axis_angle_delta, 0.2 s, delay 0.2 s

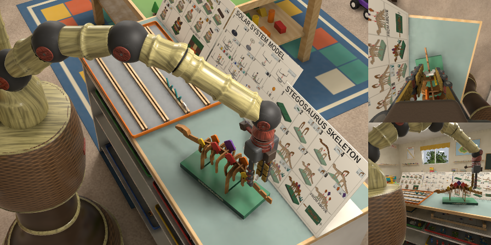R 758 -276 160, 0 0 -100, -86 -51 0, 35. Camera 462 -1217 1466, 5 67 -74, 100 -9 -1

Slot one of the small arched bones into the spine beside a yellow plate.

position: 0.0 0.1 -0.5; rotation: -0.81 -0.57 -0.12 0.4; gripper: 2.4
